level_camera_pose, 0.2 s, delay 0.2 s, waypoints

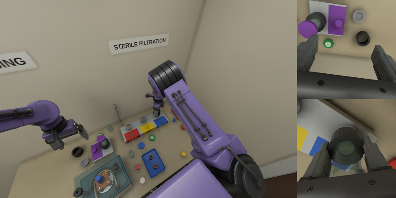R 68 612 500, 1 100 0, 33 0 94, 55. L -349 463 202, 0 100 0, -90 0 -43, 94. Base. Camera 695, 0 69 73, 100 0 0
R517653375501600500533500594055 L413616301500600500410500457094 B500500500

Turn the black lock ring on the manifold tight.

R517653375501600500485500599059 L413616300
